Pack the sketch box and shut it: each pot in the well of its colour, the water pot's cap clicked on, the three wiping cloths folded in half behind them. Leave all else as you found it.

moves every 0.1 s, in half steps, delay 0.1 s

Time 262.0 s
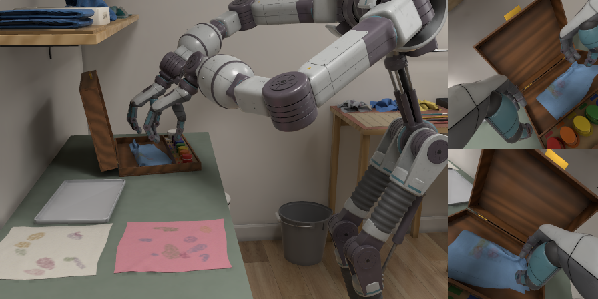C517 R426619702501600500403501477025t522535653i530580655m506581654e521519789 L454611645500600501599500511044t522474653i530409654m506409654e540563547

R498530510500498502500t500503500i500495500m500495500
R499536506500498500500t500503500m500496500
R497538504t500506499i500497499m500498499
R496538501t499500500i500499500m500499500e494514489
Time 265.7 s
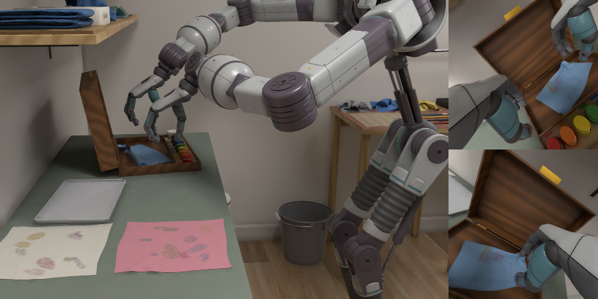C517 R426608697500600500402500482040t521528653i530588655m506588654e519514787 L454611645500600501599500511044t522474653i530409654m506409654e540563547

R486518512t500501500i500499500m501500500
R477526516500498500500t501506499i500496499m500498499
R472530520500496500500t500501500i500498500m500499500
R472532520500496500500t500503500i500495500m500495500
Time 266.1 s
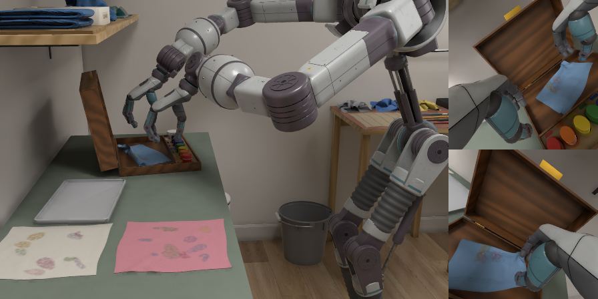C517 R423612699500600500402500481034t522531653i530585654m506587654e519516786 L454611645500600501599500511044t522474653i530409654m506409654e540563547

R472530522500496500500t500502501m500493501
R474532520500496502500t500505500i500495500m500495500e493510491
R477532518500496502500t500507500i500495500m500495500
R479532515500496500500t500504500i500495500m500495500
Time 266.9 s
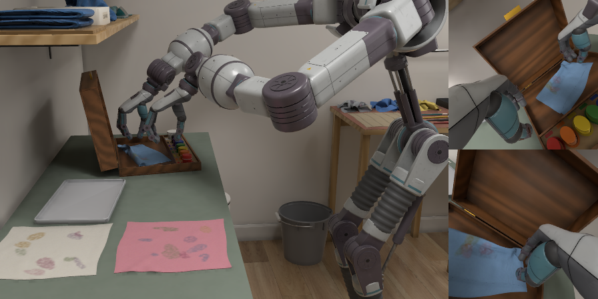C517 R414626705501600500403501477014t522540653i530575655m506575654e516522782 L454611645500600501599500511044t522474653i530409654m506409654e540563547

R498524500t499501500i500500501m499500500
R498516500t500502500i500499500m500499500
R500508498t500505499i500497499m500498500
R500504500t500497501i500501500m500501501
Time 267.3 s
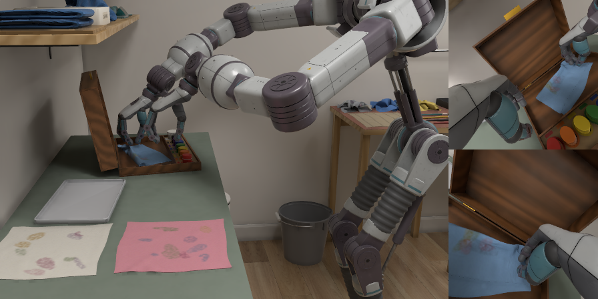C517 R414630705500600500403500477007t522545652i530572654m506573654e516525781 L454611645500600501599500511044t522474653i530409654m506409654e540563547

Ri500504501
Rt499494502
hold
hold
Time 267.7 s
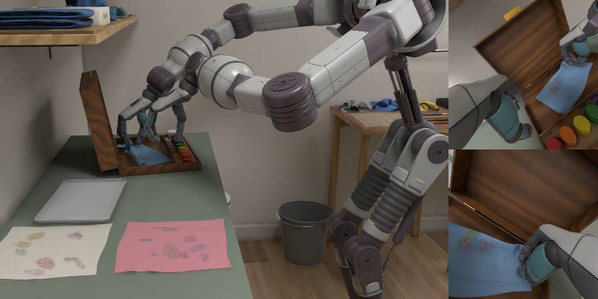C517 R414631705500600500403500477012t521542653i530574654m506574655e516525781 L454611645500600501599500511044t522474653i530409654m506409654e540563547

R500504500e498496498
R500506500e498498498
R500508500e500502498
R500510500e500504498
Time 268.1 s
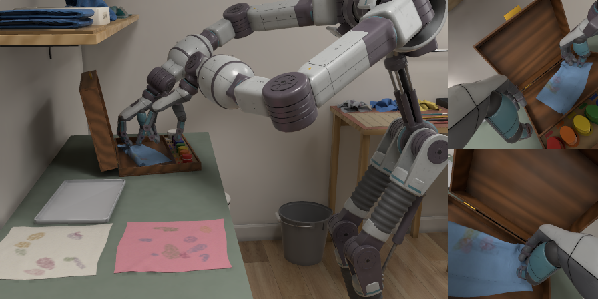C517 R414632705500600500403500477012t521542653i530574654m506574655e516525780 L454611645500600501599500511044t522474653i530409654m506409654e540563547

R500510500
R500510500498498502500
R500510500
R500508502500500500500
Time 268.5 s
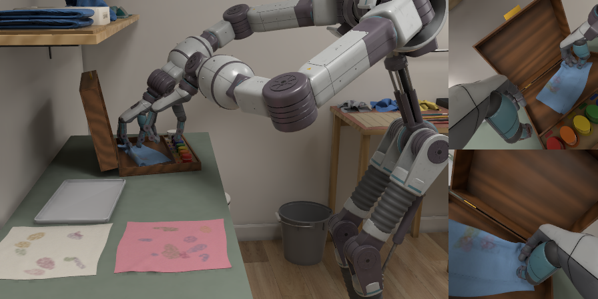C517 R414633705499600499403499476012t521542653i530574654m506574654e516526780 L454611645500600501599500511044t522474653i530409654m506409654e540563547

R500500500500500500500
hold
R500500500500500500500
hold
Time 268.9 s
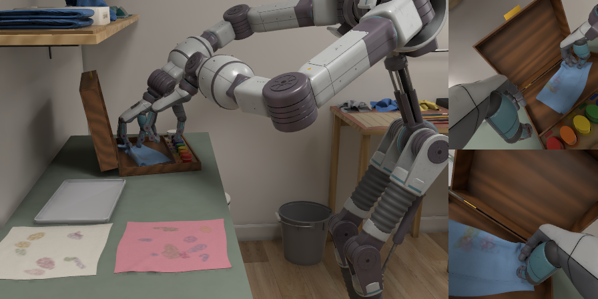C517 R414633705500600499403499476012t521542653i530574654m506574654e516526780 L454611645500600501599500511044t522474653i530409654m506409654e540563547

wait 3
R500502500
R500504500
hold
Rm501501500
R506504501
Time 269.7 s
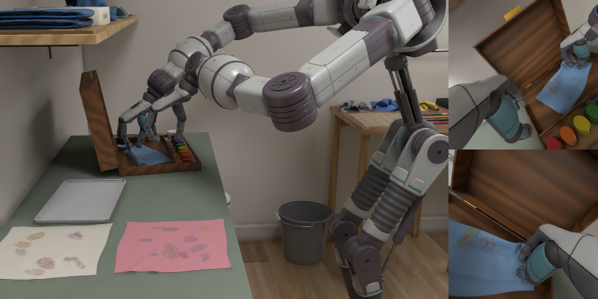C517 R414633705500600500403499476012t521542653i530574654m506574654e516526780 L454610645500600501599500511044t522474653i530409654m506409654e540563547

R514504500
R518504499
R520504499
R520502499m499500500
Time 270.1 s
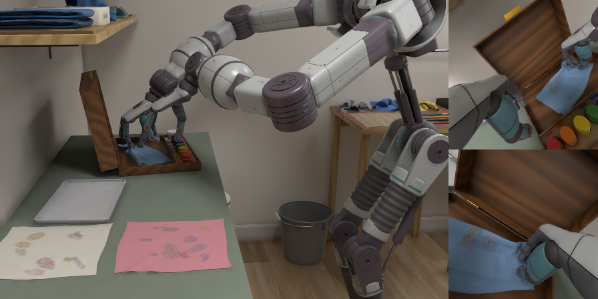C517 R416633705499600500403499476012t521543653i530575654m507575654e517526782 L454611645500600501599500511044t522474653i530409654m506409654e540563547

R518504499t500499500i500499500
R518504499t500498500
R518502499
R520502499
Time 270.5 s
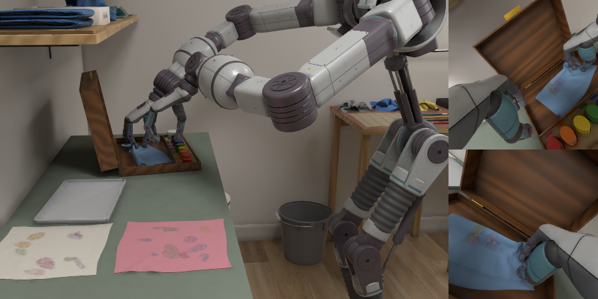C517 R420633705499600500403499476012t521542653i530574654m506575654e519527785 L454611645500600501599500511044t522474653i530409654m506409654e540563547

R520502499
R518502499t501499501
R518502499i500501501m500500501
hold
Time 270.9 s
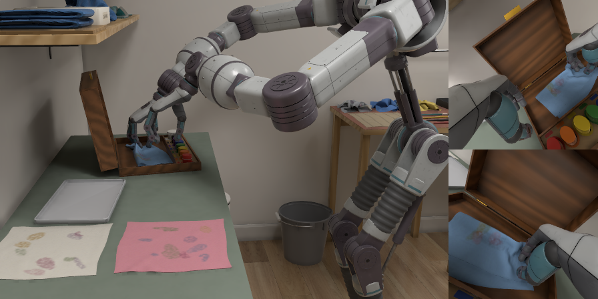C517 R424633705499600500403499476012t521542653i530574655m506575654e521527787 L454611645500600501599500511044t522474653i530409654m506409654e540563547

hold
R502504498m500499500
Rt500499500i500500499
R500500500
R500496500
R500490500
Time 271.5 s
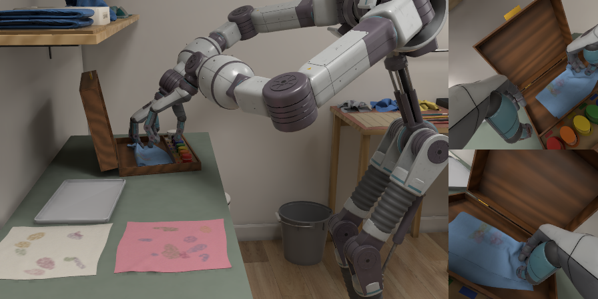C517 R424633705499600500403499476013t522541654i530574654m506574655e521527787 L454611645500600501599500511044t522474653i530409654m506409654e540563547

R500474498500500498500
R500460498i500501501m500502500
R503452496
R505456493500502498500i500501500
